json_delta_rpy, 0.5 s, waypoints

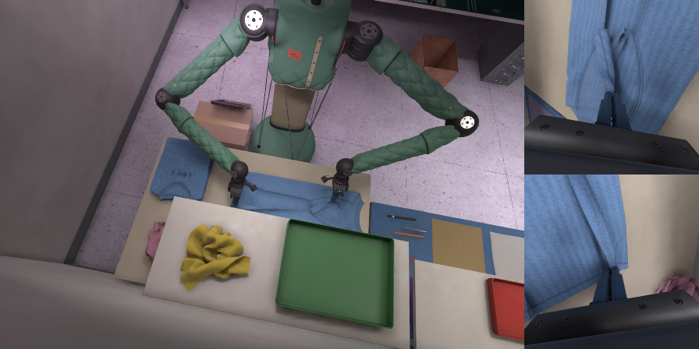R 774 -201 50, 50 0 -87, 87 0 50, 4. L 669 286 65, 50 0 -87, -87 0 -50, 4. Camera 1159 -47 1434, -38 -3 -93, -18 98 4

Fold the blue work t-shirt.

{"right": {"position": {"x": -5.9, "y": 0.0, "z": -19.8}, "rotation": {"roll": 0.0, "pitch": 0.1, "yaw": 0.0}, "grip": 0.06}, "left": {"position": {"x": -17.2, "y": 0.2, "z": -32.0}, "rotation": {"roll": 0.0, "pitch": 0.1, "yaw": 0.0}, "grip": 0.06}}
